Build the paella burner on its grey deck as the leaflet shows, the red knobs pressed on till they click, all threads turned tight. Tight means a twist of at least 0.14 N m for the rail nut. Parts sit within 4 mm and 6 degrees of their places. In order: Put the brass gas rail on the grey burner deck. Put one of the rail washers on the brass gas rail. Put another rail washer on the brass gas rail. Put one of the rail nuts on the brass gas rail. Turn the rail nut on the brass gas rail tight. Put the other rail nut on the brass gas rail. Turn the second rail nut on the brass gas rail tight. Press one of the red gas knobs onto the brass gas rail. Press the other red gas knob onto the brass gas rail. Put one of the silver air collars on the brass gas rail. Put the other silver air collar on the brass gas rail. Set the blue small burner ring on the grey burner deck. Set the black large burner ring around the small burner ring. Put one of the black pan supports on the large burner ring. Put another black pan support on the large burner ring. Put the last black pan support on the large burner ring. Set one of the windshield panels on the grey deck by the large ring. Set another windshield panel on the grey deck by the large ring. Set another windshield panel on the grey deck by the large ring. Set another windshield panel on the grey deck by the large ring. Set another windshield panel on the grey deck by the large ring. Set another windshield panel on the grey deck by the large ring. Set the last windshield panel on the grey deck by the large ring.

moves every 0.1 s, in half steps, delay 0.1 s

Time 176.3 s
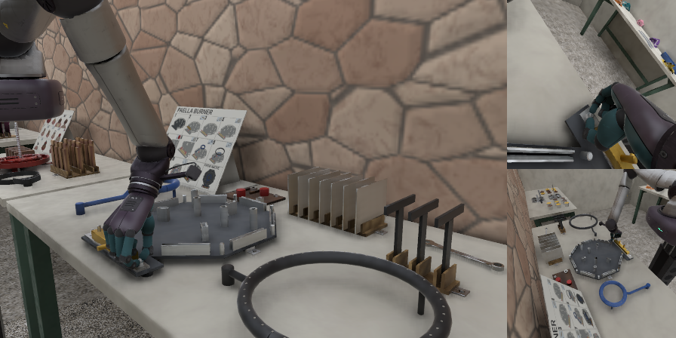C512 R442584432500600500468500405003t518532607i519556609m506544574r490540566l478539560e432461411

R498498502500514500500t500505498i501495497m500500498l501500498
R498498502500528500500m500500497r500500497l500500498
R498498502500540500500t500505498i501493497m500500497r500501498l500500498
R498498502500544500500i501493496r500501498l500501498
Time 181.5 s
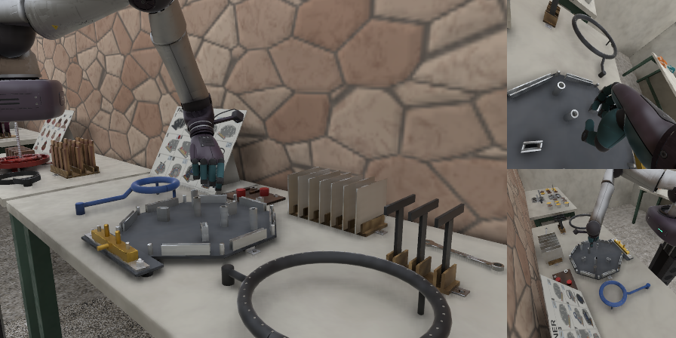C512 R476562490499600499538500408009t517530607i518565608m507543574r490540566l478539560e452453449

R578502635502396500500
R578508635500396500500
R578514635502396498500
R578520635502398498500
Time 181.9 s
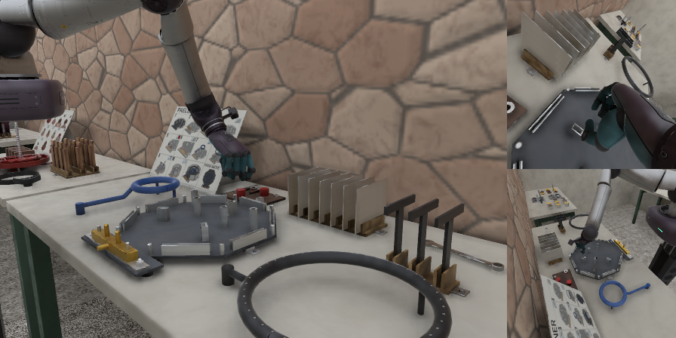C512 R488563512499600499582500442009t517530607i518565608m507543574r490540566l478539560e455453460

R578524633502398498500e508530543
R578526631502398498500e508538543
R578526629502398500500e507540546
R575526625502402500500e506546556
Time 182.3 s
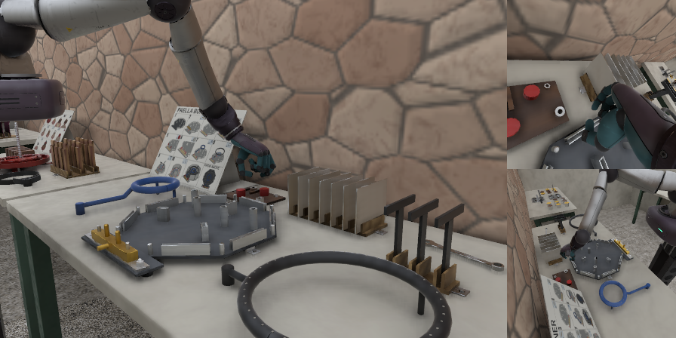C512 R501567533499600499600501494009t517530607i518565608m507543574r490540566l478539560e456456468

R568526610504414498500
R555530589504430498500
R538536556504454498500
R521542530
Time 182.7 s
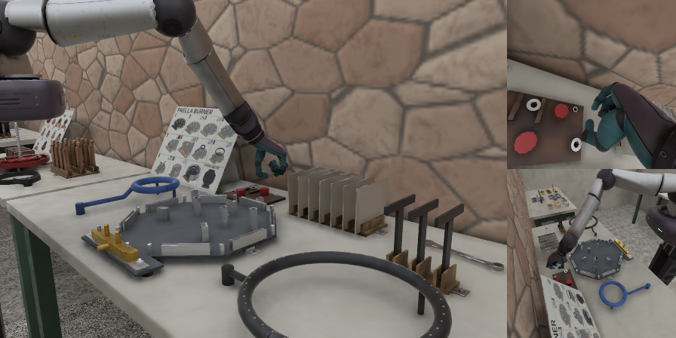C512 R511572551499600498591501542009t517530607i518565608m507543574r490540566l478539560e457463477

R511532511504490498500
R504518502
hold
hold
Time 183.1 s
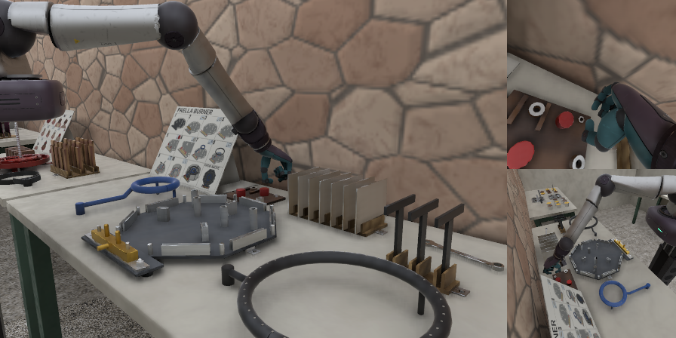C512 R514578556500600500586500552009t517530607i518565608m507543574r490540566l478539560e457468481

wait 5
R498496498
hold
hold
R498500498500494500500
R498504498500486500500
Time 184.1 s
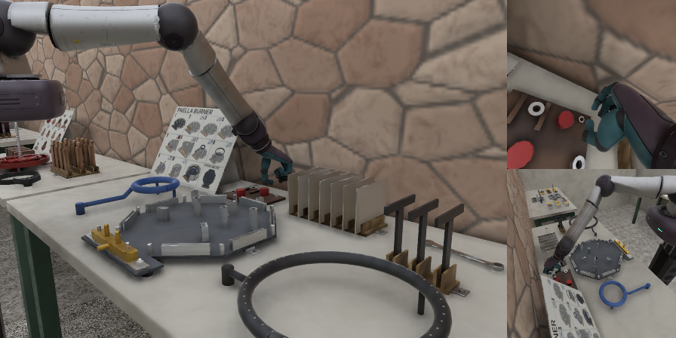C512 R514578555500600500586500552009t517530607i518565608m507543574r490540566l478539560e457469481

R498510498500476500500
R498514498500468500500
R500516498500466500500
R498520498500470500500
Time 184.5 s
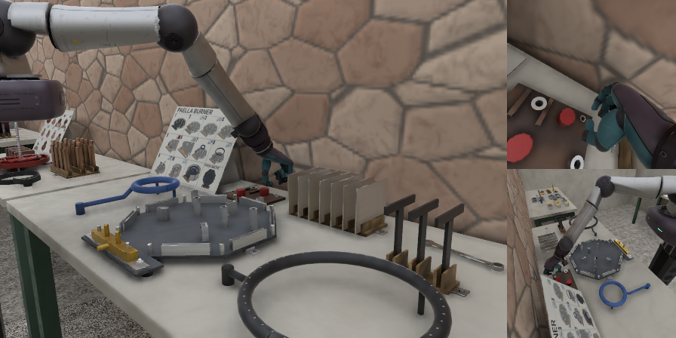C512 R514580555500600500580500560009t517530607i518565608m507543574r490540566l478539560e457470480

R498528498500478500500
R498536498
R498538498
R498532498
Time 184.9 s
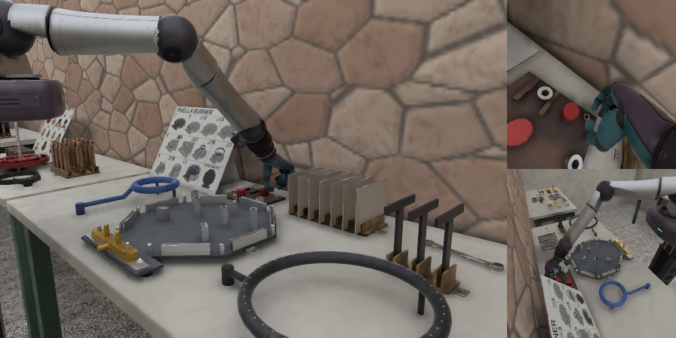C512 R514584555500600499571501571009t517530607i518565608m507543574r490540566l478539560e456476478

R498518500502498500500
R498508498
hold
Rt500499500
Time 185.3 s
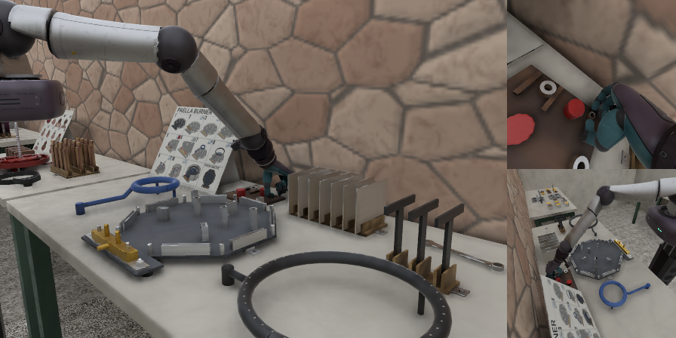C512 R514588556500600500570500571009t517530607i518564607m507543574r490540566l478539560e456481478

hold
hold
Rt500505500i500496501
hold
Ri500496501
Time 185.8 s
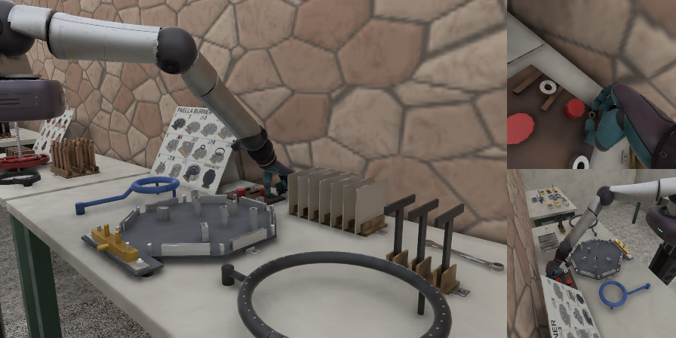C512 R514588555500600500570500572006t517532606i518563607m507543574r490540566l478539560e456481478

Ri500495500
Rt500501500i501495500
Rt500498500i500499500
Rt500501499i500499499m500500499r500501499l501500499
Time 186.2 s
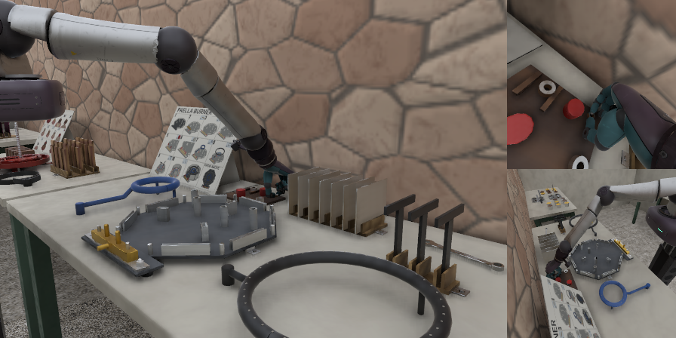C512 R514588555500600500570500572002t517534607i518559608m507543574r490540566l478539560e456481478

Rt501504497i501497498m500500497r500500497l501500497
R496494498t501505497i501496498
R496482500t501505498i501494498m500500497r500500497l501500497
R496468500m500500497r500500497
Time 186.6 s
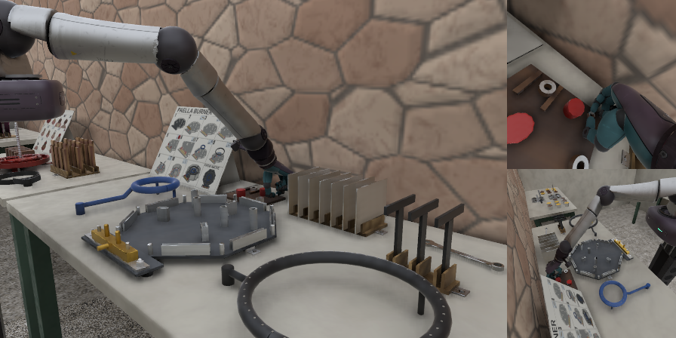C512 R514588555500600500570500572002t518534605i519559607m507543572r490540563l479539557e456481478

R498456498m500500497r500500497l500500498
R487450491t500506497m500500497r500500497l500500498
R468450481i501494497m500500497r500500497l500500498
R442444466e504410478
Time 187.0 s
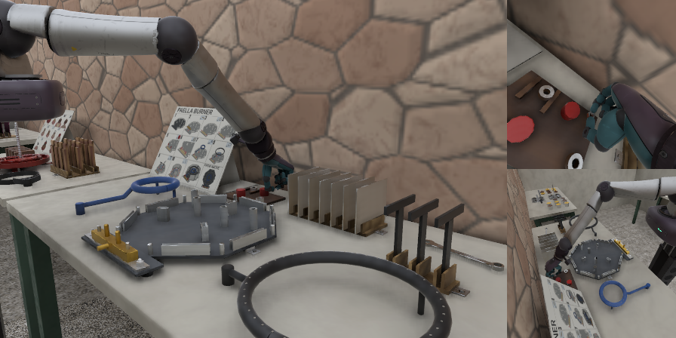C512 R513583555500600500570500572002t518534606i519558608m507543568r491540560l479539554e457476477

R416438450t501506498m500500497r499501498l500501498e500412444
R404434444e495430410
R404434446e489448397
R421446456m500501498r500501499l500501499e489470417
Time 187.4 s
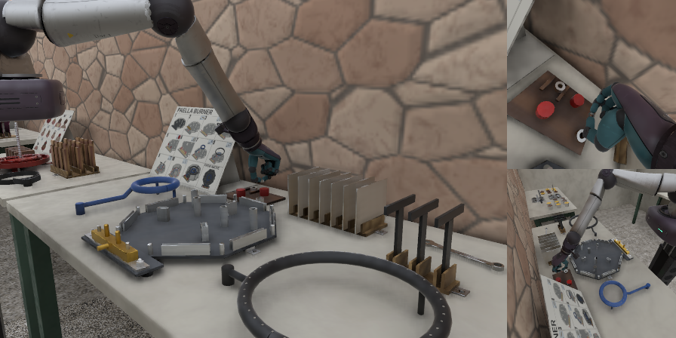C512 R502574548500600500570500572002t518534606i518558608m507543564r490540557l479540552e457463469

R442466468
R466482481
Rm500501500r500502499l500501499
hold
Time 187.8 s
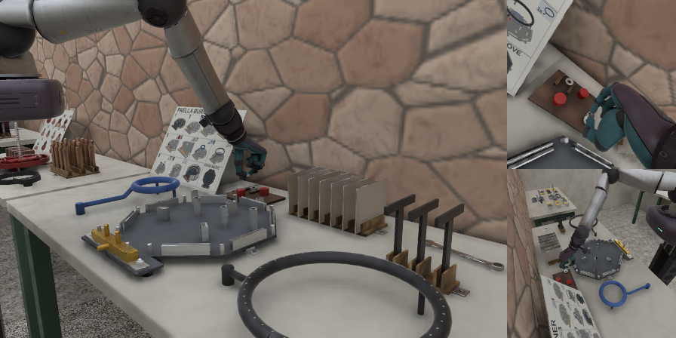C512 R493568543500600500570500572002t518534606i518558608m507544563r490541556l478541551e455459457

hold
R496498498
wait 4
R498496500
R498486500e500490502
R498470500e500474502
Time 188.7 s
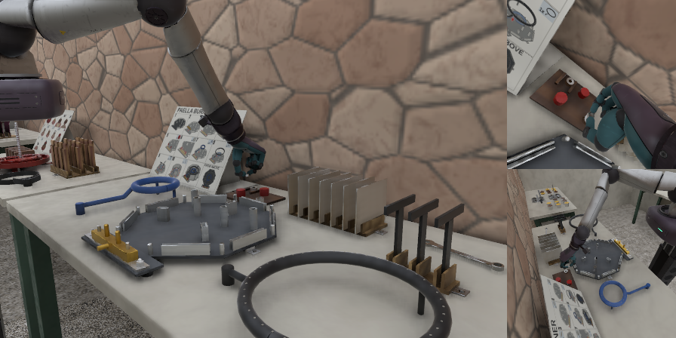C512 R492568543500600500570500572002t518534606i518558608m507545563r490543556l478542551e455459456

R498450498e500454502
R498436498e500438502
R498426498e500428504
R498426498e500428504
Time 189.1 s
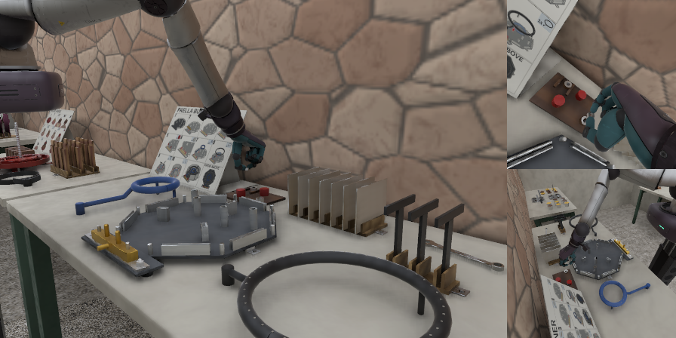C512 R492562543500600500570500572002t518534606i518558608m507545563r490543556l478542551e455453456

R500432500e500434504
R500444500e502448502
R500464500
R498480498
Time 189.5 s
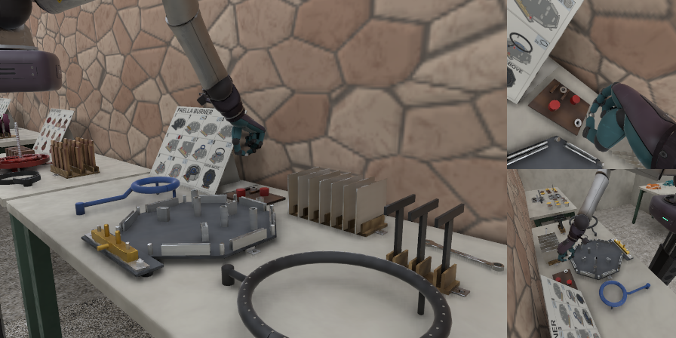C512 R493552543500600500570500572002t518534606i518558608m507545563r490543556l478542551e455443457

hold
hold
hold
hold
R494484501500502500500
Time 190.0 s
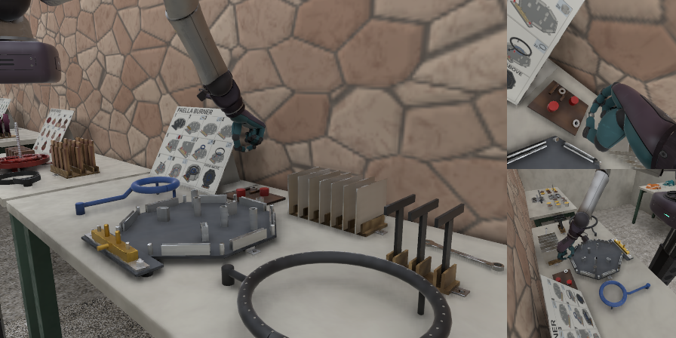C512 R492550543500600500570500572002t518534606i518558608m507545563r490543556l478542551e455441456

R486474501500506500500
R460476506500516500500
R433486511498530500500
R396500521498546500500e503568494
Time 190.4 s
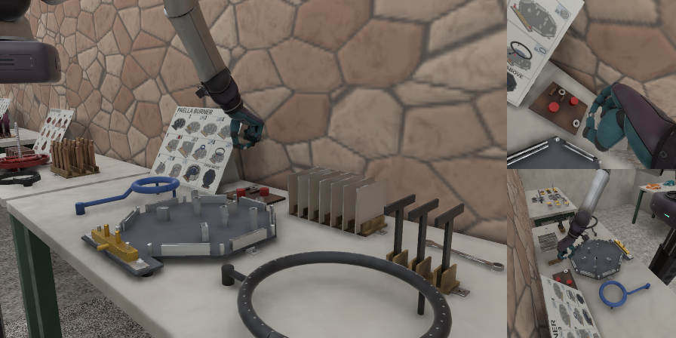C512 R491548543500600500572500569002t518534606i518558608m507545563r490543556l478542551e455440455

R370506527500560498500
R350508532500570498500
R342508532502574498500e508594580
R337510533500576498500e505598604
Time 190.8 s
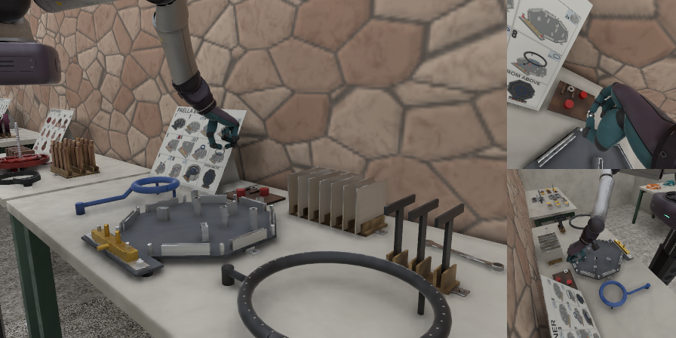C512 R473549547499600499589501546002t518534606i518558608m507545563r490543556l478542551e455451456

R334514531500578498500e495608625
R332516523498582498500e482614637
R330520511498586498500e466618640
R336522491498590498500e460596635
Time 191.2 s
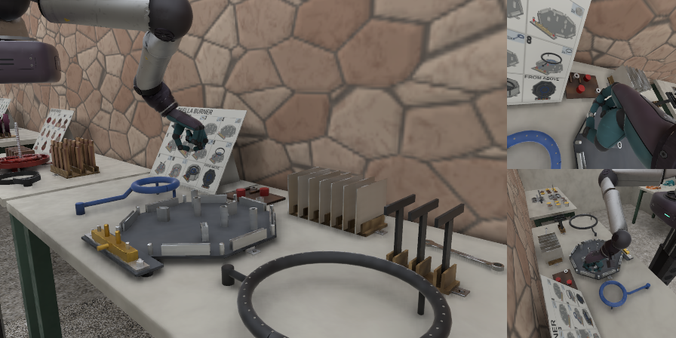C512 R448551552499600501600501506002t518534606i518558608m507545563r490543556l478542551e455467473

R344526472498592500500e457570625
R360528446496594500500e462542602
R376530424496596500500e472526575
R397534398496598500500e486506542
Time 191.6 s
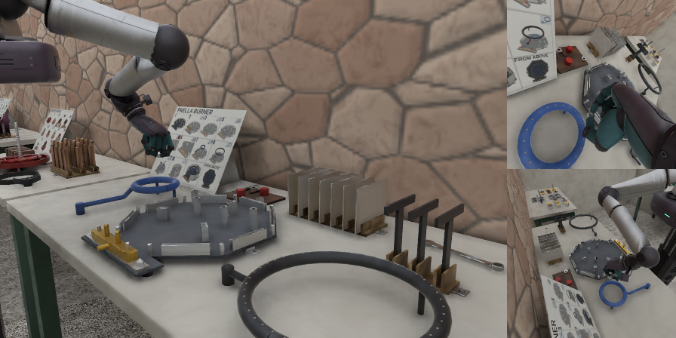C512 R423555550500600501591501458002t518534606i518558608m507545563r490543556l478542551e450479492

R415536378498598500500e501486514
R435536360498594500500e517462490
R452534346498590500500e527446469
R469534336496586502500e531460426
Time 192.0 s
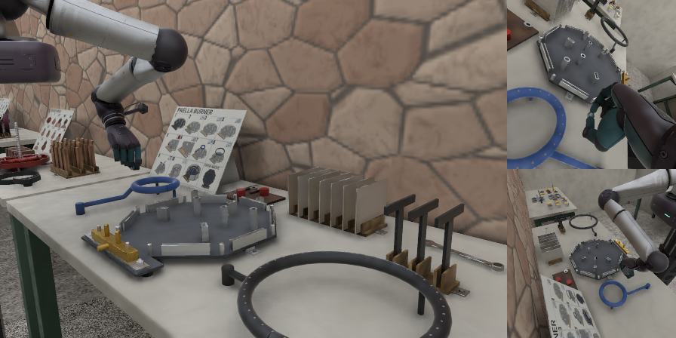C512 R409561533500600501558501419002t518534606i518558608m507545563r490543556l478542551e449479497

R479534331496582502500
R484534329496580502500
R484534329498578502500
R485532333498576502500e499496315
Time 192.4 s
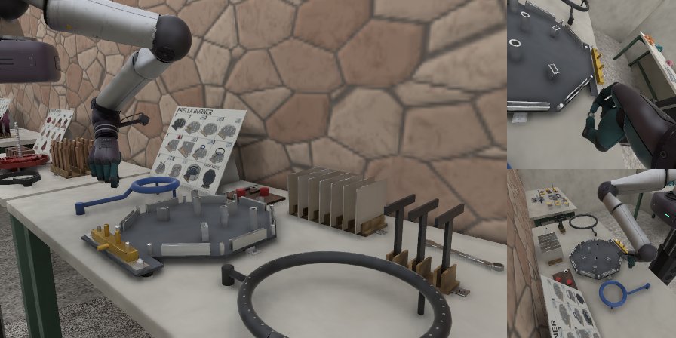C512 R405567508501600500517500402002t518534606i518558608m507545563r490543556l478542551e453474482

R486532341500572502500e485490313
R486534363500562502500
R489538391500550500500
R491542429498532500500
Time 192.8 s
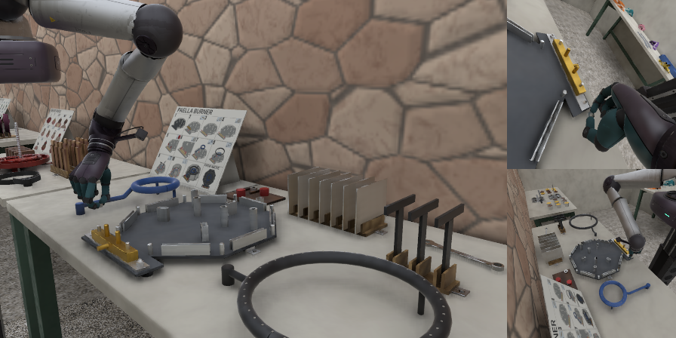C512 R403573483500600501478501402002t518534606i518558608m507545563r490543556l478542551e452473454

R496544460498518500500
R496532482
hold
hold
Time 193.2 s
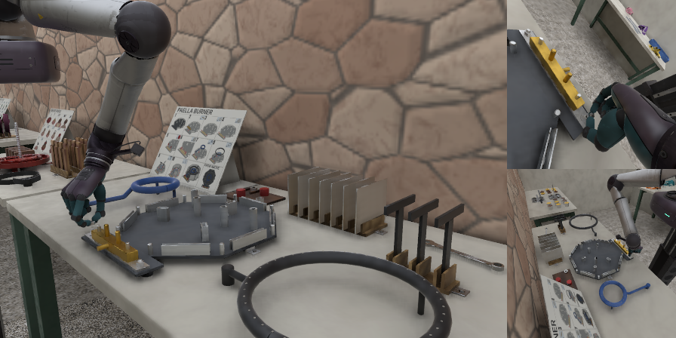C512 R402579474500600500465500407002t518534606i518558608m507545563r490543556l478542551e449475445

hold
hold
R498498500
hold
R498498502
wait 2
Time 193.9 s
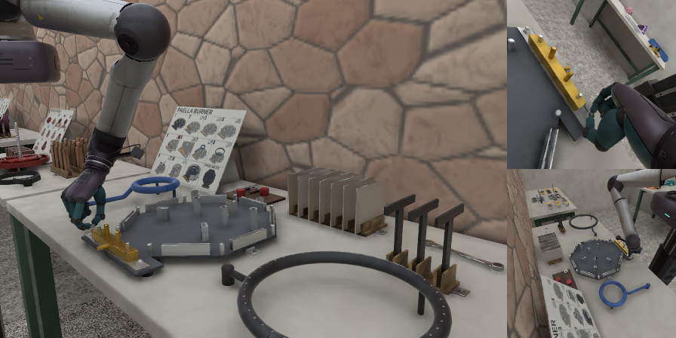C512 R402580474500600500464500407002t518534606i518558608m507545563r490543556l478542551e449475446

R498498500
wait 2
R498500500
R498502500
R498504500
R498504500
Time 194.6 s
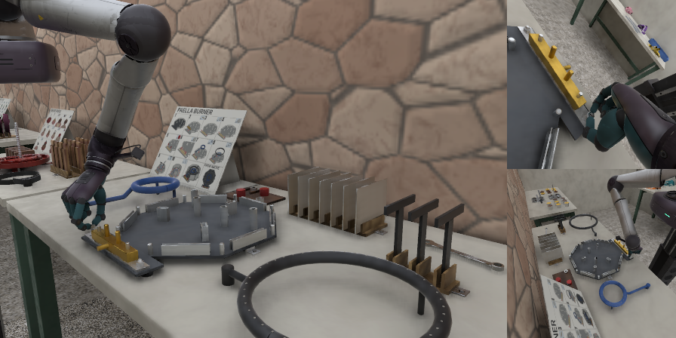C512 R402581474500600500464500407002t518534606i518558608m507545563r490543556l478542551e449476446

R498506498
R498506498
R498506498
R498506500
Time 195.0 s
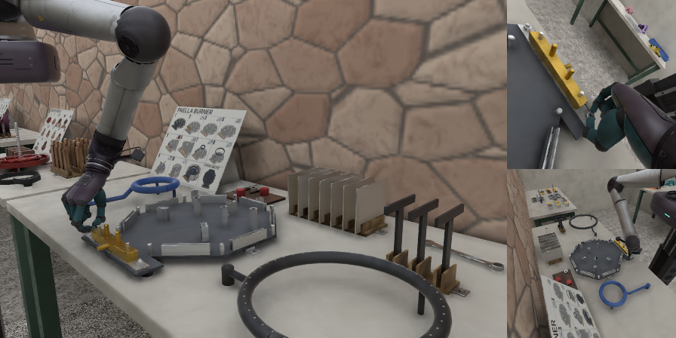C512 R402582474500600500464500407002t518534606i518558608m507545563r490543556l478542551e449476446

hold
hold
Rt499505497
hold
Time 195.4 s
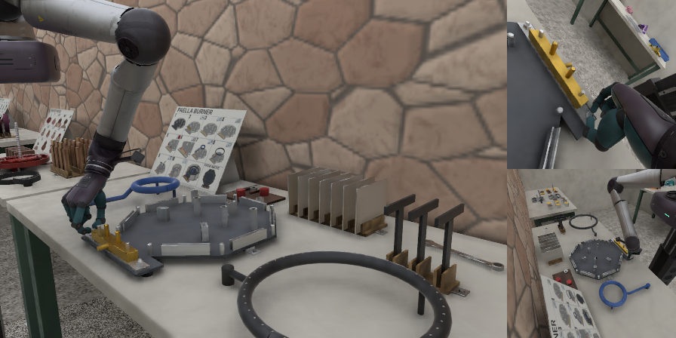C512 R402583474500600500464500407002t518535606i518558608m507545563r490543556l478542551e449477447

hold
Rt500502499i501496498
Rt501500500i500499500
Rt501498501i500502500
Rt500495502i499505500
Rt500495500
Rt500498499i500503500m500500501r500500501l500500501
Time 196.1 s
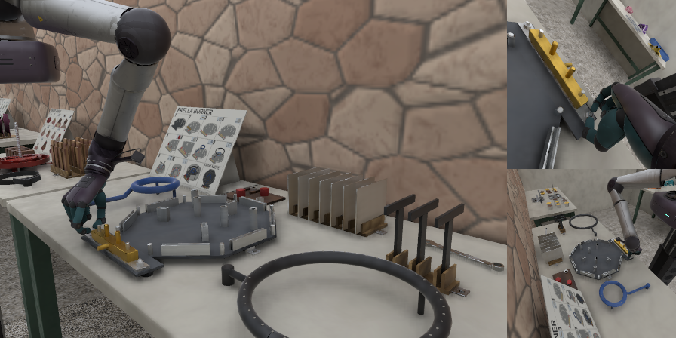C512 R402583475500600500464500407006t519532607i518561608m507545563r490543556l478542551e449477447

Ri500502500m500499505r500498504l500498504
Rt499500500m500500506r500499503l500499503
Rm500500506r500498506l500499504
Rm500500505l500500503
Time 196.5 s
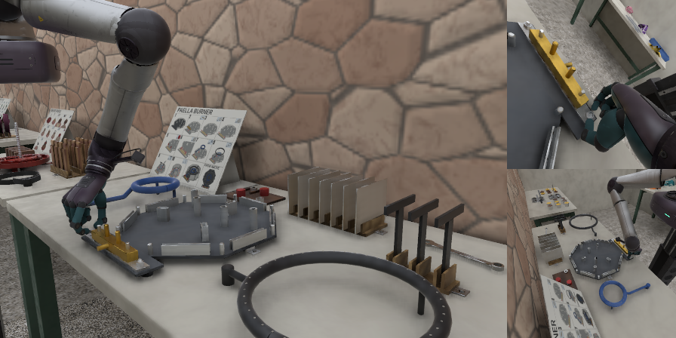C512 R402583475500600500464500407009t518530606i518564608m507544567r490541559l478541554e449477447

Rm500499504r500500504l501498504
Rm500499503r500500502
Rr500500502l501500502
Rr500500502l501500502
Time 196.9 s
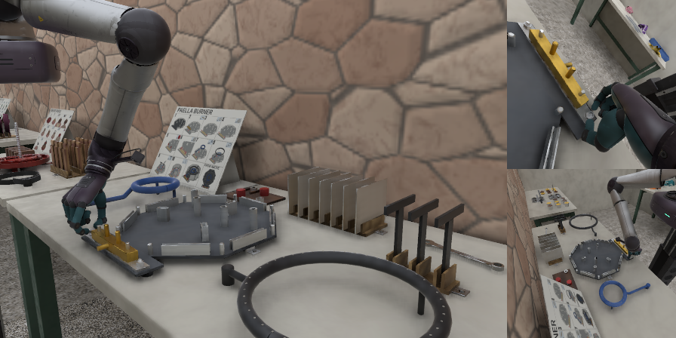C512 R402583475500600500464500407009t518530606i518564608m507544574r490540565l479539558e449477447

hold
R500498498500474500500
R501500494500428500500e518504575
R501500494502410500500
R500498498502430500500
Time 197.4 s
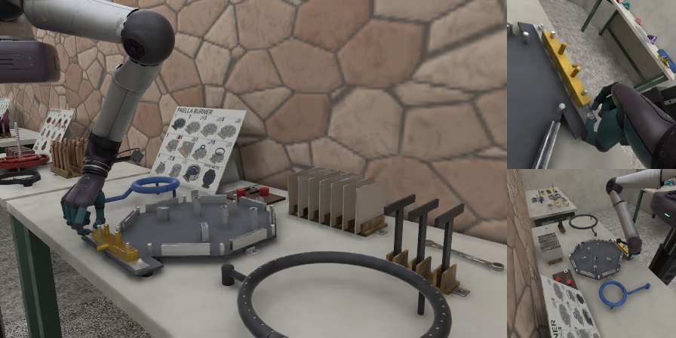C512 R402583474500600500483500401009t518530607i518564608m507544574r490540566l479539560e450477450

R498498500500462500500
hold
R498498498
hold
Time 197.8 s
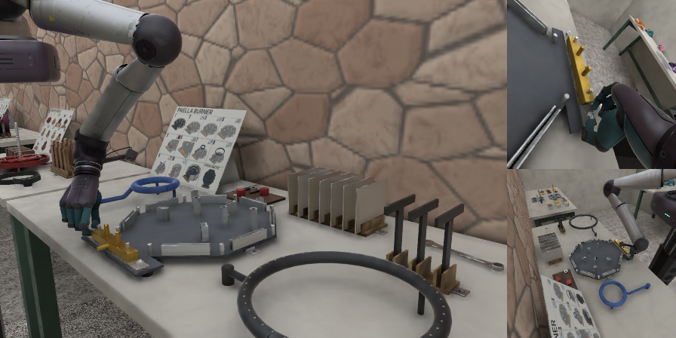C512 R402583474499600500507500400009t518530607i518565608m507544574r490541566l479539560e452478460

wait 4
R500496498i500499499
hold
hold
hold
R498498498t500505500i500495501
hold
Ri501495500
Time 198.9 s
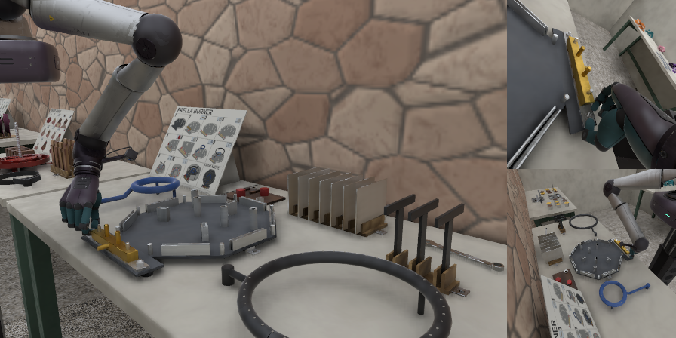C512 R402583474499600500507500400006t517532607i518562608m507544574r490541566l479539560e452477460

Rt500498500i501494500
Rt500498499i500499499
Rt500502498i500497498r500500499l500500499
Rt501506497i501496497m500500497r500500497l500500497
Ri501495497
R498498500500526500500m500500497r500500497l501500497
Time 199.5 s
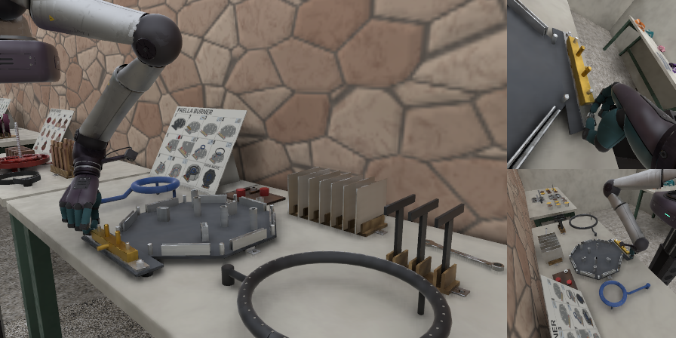C512 R402583474499600500507500400003t518533606i518558608m507544573r490540565l479539559e452478460

R498498500500572500500t500506498i501493497m500500497r500500497l501501497e483498413
R498498500500618500500m500500497
R498498500500646500500m500500497r500500497l500500498
R498498500500658500500m500500497l500500498e424498325
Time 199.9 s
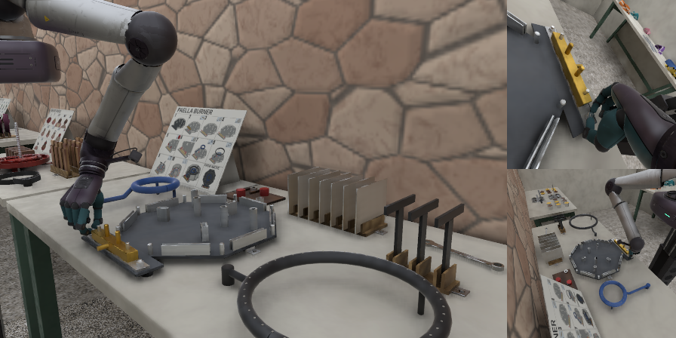C512 R402583474500600500478500402003t517533606i518558608m507544569r491540561l479540555e450477450

R500498502500662500500m500500497r499501497l500500498
R502498502500662500500e381502323
R502498502500662500500t502506497m500501498l500501498
R502498500500636500500
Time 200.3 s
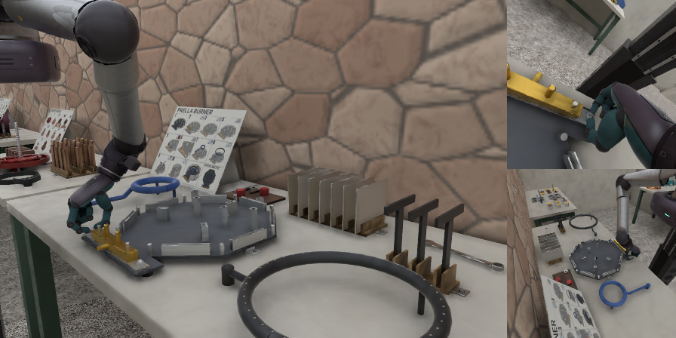C512 R402583475500600500412500453002t516533607i518557608m507544565r490541558l479540553e437477424

R502498498500590500500m500501498r500501499l500501499
hold
hold
Ri501495497r500501499l500501500
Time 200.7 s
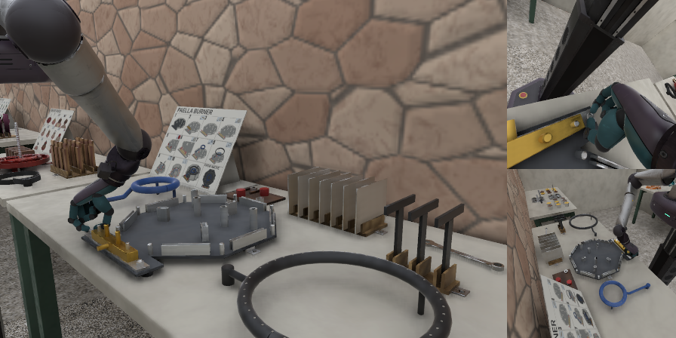C512 R403583475500600500400500510003t516534607i518557608m507545563r490542557l478541551e422477408

hold
hold
Rt501503499i500497499
Rt500499500i500499500
Rt500497500i500502500
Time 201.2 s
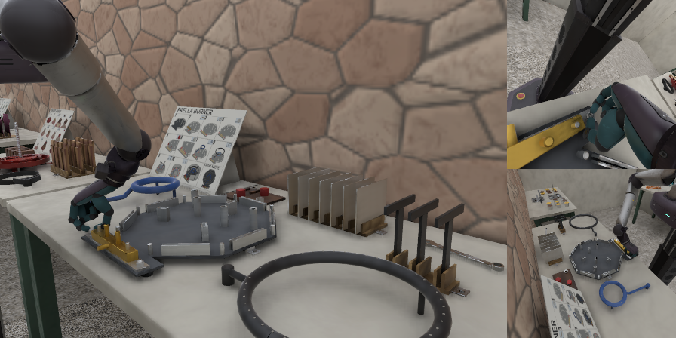C512 R403583475500600500401500512003t517534606i518558608m507545563r490543556l478542551e421477407

Rt500495502i499504500
Rt500495501i499505500
Rt500497500
hold
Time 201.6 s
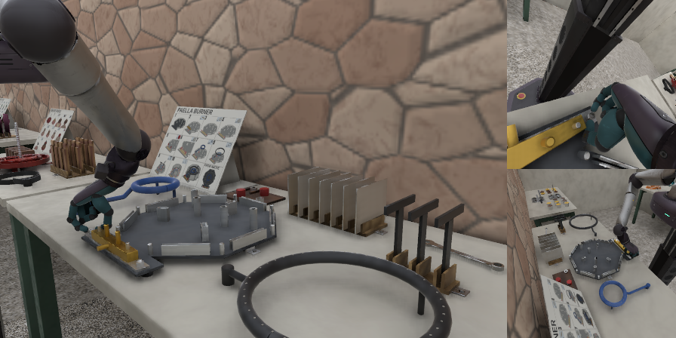C512 R403583474500600500401500512010t516529607i518562608m507545563r490543556l478542551e421477407

Rt501499499
R498502500
R498508500
R498512500t501499500
R498512500
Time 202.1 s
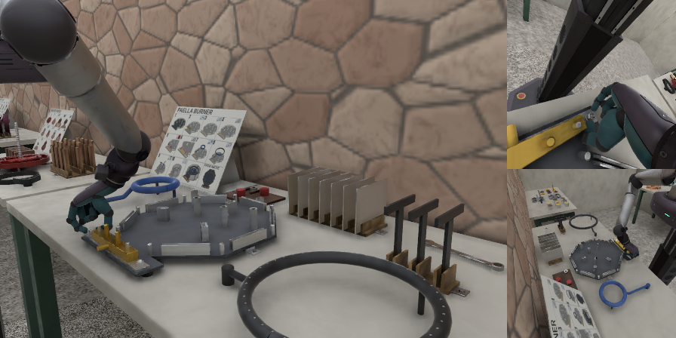C512 R403584474500600500401500512011t516528606i518563608m507545563r490543556l478542551e421477407

R498508500
hold
R500504500
Rt501500501
hold
Rt501501500i500501500m499499512r500498510l501497509
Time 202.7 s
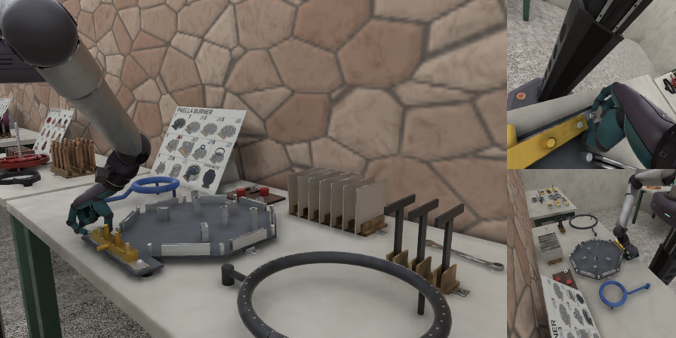C512 R402585475500600500401500512011t516527606i518562607m507545563r490543556l478542551e422478408

Rt501503499i500498499m499499510r500498508l501497507
R500498498500476498500t501504499i500497499m500500503r500500503l501499502e520502518
R498488498502428500500t501504499i500496499m500500497r500500497
R496484498500384500500i500498500r500500497e603492602
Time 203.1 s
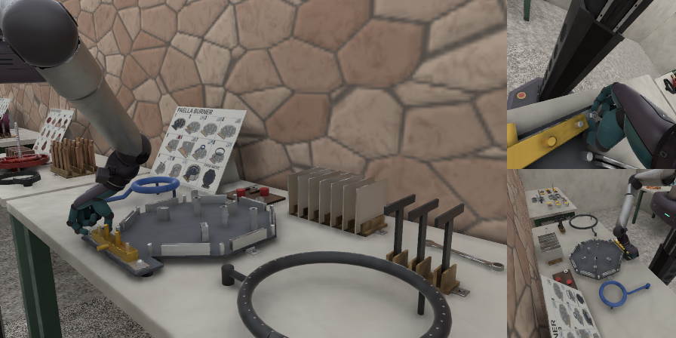C512 R403586474500600500400500510007t517530605i518561606m506544571r490541563l479539557e422478408

R498484500500354500500t500498502i499504502m500499504r500498503l500500503e621492638
R498490500500344500500m500499504e615496659
R498494498500340500500e602498672
R500496496500338500500m500501502r500501502l500500501
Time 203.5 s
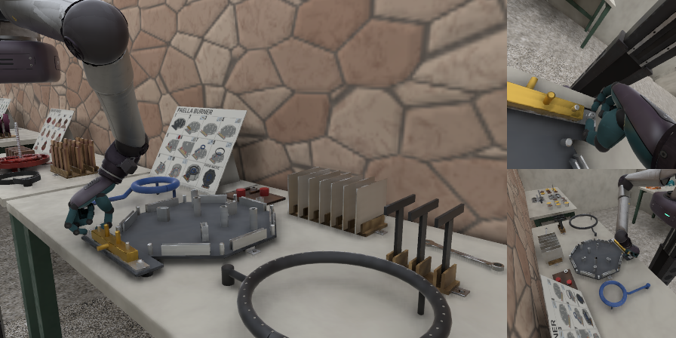C512 R402584474500600501417500445008t517530607i518563608m506543572r490539564l479539558e439477426

R500496496498338498500e567504686
R502496498498364498500
R500496500498412500500
R498496500500456500500t500500499
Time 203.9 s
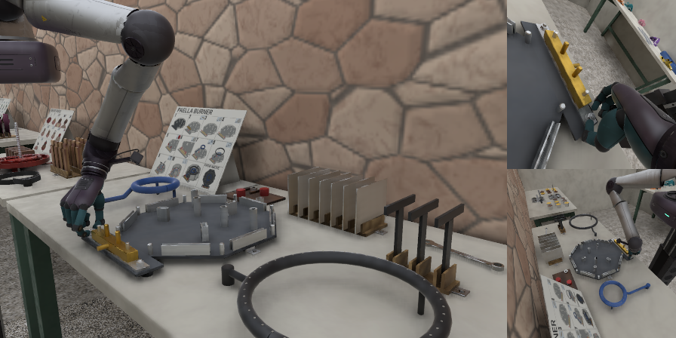C512 R402584474500600500487500401010t517529607i518564608m506543574r490540566l479539559e451477453

hold
hold
hold
hold
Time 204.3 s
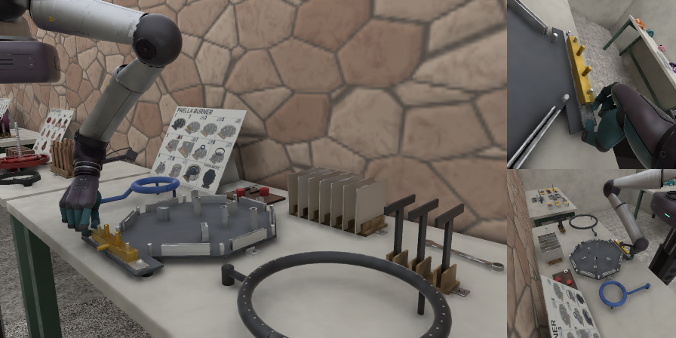C512 R402584474499600500507500400010t517529606i518564608m506543574r490540566l479539559e452478460

Rt500505500i501495500
hold
Ri500495500
Rt500498500i500495500
R500498498t500497500i500495500
